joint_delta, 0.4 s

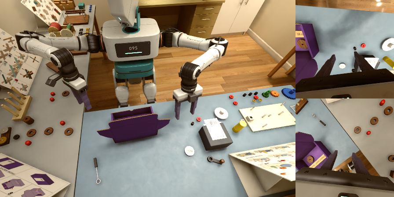R joints 134 60 -112 112 -72 90 -85, 430 -281 161, 18 1 -98, -71 -69 -13, 60. L joints 106 43 -93 96 -90 91 -115, 535 227 114, 24 5 -97, -22 98 0, 78. Torso joints 230. Base. Camera 880 -29 771, -58 9 -81, 15 99 1

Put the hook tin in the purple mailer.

L453371483220448443389500 B500500500
